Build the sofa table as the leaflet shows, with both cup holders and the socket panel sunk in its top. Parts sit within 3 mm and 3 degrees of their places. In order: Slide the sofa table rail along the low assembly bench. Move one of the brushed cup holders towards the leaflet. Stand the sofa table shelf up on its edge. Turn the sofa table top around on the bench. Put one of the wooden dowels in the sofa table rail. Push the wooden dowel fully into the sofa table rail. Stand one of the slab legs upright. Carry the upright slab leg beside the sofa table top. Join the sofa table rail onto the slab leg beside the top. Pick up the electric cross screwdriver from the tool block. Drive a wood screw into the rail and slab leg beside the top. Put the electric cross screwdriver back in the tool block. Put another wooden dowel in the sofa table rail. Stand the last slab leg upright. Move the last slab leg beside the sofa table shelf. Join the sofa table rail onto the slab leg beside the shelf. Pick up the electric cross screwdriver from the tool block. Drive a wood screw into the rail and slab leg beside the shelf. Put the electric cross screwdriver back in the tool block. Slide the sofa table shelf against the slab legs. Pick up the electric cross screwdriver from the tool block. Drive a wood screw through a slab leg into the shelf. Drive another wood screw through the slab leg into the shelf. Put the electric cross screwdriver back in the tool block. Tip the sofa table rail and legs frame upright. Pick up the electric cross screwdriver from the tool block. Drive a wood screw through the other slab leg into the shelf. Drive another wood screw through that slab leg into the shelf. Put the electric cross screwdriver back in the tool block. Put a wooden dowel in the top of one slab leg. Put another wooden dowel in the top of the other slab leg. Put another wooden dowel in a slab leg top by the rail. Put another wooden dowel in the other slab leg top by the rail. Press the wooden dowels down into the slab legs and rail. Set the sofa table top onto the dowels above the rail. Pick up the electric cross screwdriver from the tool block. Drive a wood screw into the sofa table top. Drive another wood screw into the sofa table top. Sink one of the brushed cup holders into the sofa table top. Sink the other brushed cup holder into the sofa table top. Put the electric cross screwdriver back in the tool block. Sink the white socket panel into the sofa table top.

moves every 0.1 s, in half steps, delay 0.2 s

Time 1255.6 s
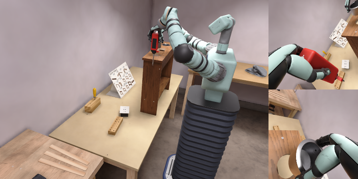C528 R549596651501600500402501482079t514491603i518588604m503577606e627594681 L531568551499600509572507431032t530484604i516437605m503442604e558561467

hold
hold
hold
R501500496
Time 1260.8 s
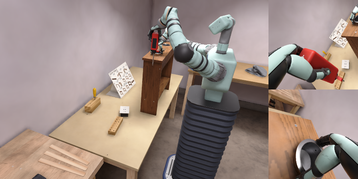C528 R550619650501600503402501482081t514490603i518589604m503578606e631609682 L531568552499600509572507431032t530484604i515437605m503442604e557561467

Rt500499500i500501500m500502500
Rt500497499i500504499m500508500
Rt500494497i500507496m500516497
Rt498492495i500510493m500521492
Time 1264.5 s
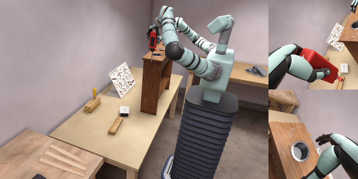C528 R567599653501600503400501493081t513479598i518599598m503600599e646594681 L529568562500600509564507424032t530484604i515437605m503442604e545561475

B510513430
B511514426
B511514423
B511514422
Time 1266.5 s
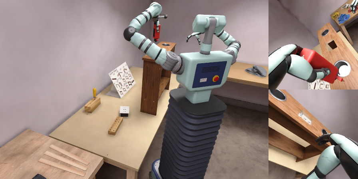C528 R633599671502600501424501564081t513479598i518599598m503600599e710593637 L542568633506600507493507401032t530484604i515437605m503442604e493561559

hold
hold
hold
hold
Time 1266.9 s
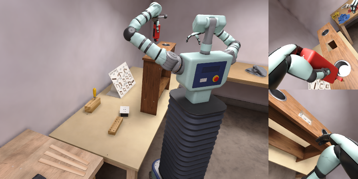C528 R633599671503600501423501564081t513479598i518599598m503600599e709594637 L542568633506600507493507400032t530484604i515437605m503442604e493561559

Le497516516
Le496536539
Le497550554
Le502556559
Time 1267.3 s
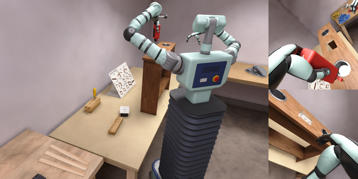C528 R633599671502600501423501564081t513479598i518599598m503600599e709593637 L542568633506600507493507401032t530484604i515437605m503442604e492562560

Le509554562
Le516552562
Le521548559
Le526542557
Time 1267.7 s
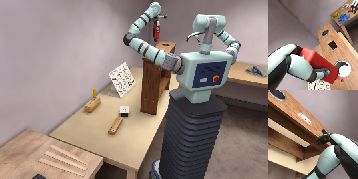C528 R633599671503600501423501564081t513479598i518599598m503600599e709594637 L542568633507600507493507401032t530484604i515437605m503442604e493574572

Le528538551
Le522528536
hold
hold
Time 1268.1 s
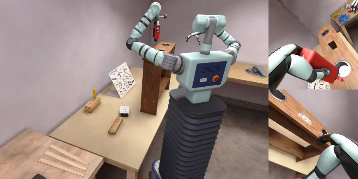C528 R633599671502600501423501564081t513479598i518599598m503600599e709593637 L542568633507600507493508401032t530484604i515437605m503442604e497584584

hold
L497496495
L490496493500498500500
L478496489500494500500
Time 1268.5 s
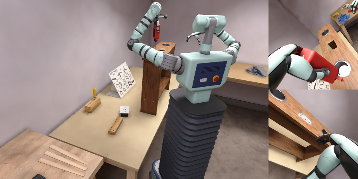C528 R633599671502600501423501564081t513479598i518599598m503600599e709593637 L542568633506600507493507401032t530484604i515437605m503442604e499585586

L461496483500490500500e472492462
L442494477500484500500e462486442
L423494471500480500500e457488425
L410496467500478500500e458490415
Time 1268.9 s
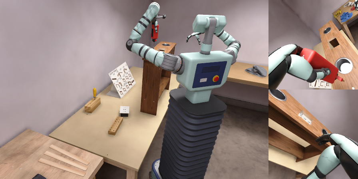C528 R633599671502600501423501564081t513479598i518599598m503600599e709593637 L538568632506600507496507400032t530484604i515437605m503442604e495584581

L404496467498476499500
L403498469498474499500
L404504471500474500500
L407510476499474502500e484524459
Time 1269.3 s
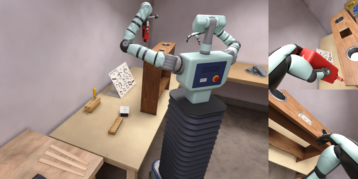C528 R633599671502600501423501564081t513479598i518599598m503600599e709594637 L517568625505600507514507401032t530484604i515437605m503442604e486582563

L407518482499476502500
L407528489497476501500
L408536493497476501500
L410540494499476502500e494548494
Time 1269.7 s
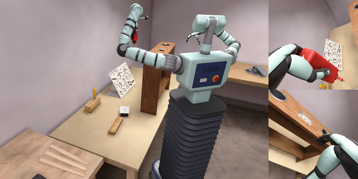C528 R633599671502600501423501564081t513479598i518599598m503600599e709593637 L496572620504600508533507406032t530484604i515437605m503442604e482587553

L411542496500476500500e496552505
L411544496500476500500e496544505
L410546498499476502500e501544509
L412546499497476501500e505546518
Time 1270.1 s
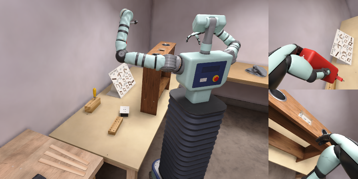C528 R633599671502600501423501564081t513479598i518599598m503600599e709593637 L474581620503600508550506413032t530484604i515437605m503442604e481596550

L416544500499476502500e507542523
L417552503499476502500
L418552507499476502500
L422556508499478502500
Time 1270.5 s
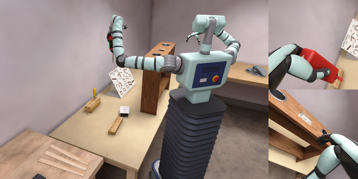C528 R632599671503600501423501564081t513479598i518599598m503600599e709594637 L454592620502600508564505424032t530484604i515437605m503442604e481605553

L425558510499478502500
L429556511499478502500
L440548510499482502500
L453538508499486502500
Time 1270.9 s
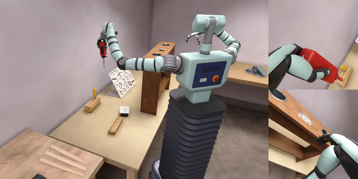C528 R632599671503600501423501564081t513479598i518599598m503600599e709593637 L435605621501600507577504436032t530484604i515437605m503442604e483610556

L468524507501490503500
L482512505501494503500
L496504501
hold
